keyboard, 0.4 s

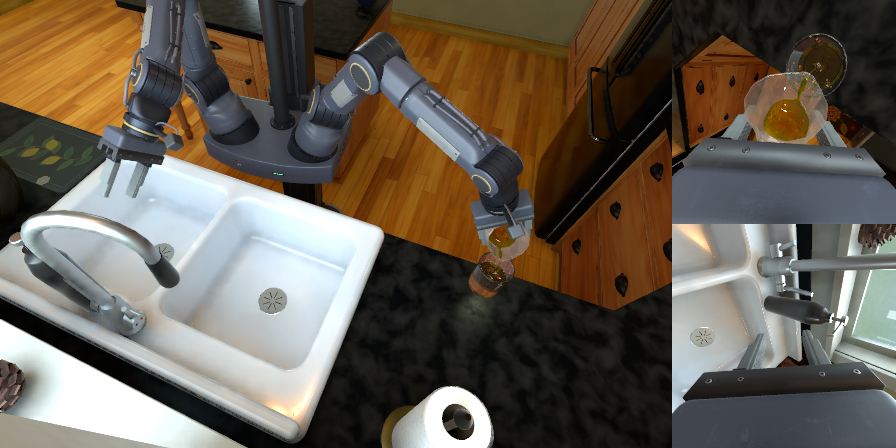R -424 533 468, -43 67 -60, -30 -74 -61, 53. L 397 650 451, 44 90 -1, -90 44 2, 79. Camera 779, 2 81 59, 100 -2 0

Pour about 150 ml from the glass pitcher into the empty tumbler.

L> d2 f6 w10 k14 j4 x10
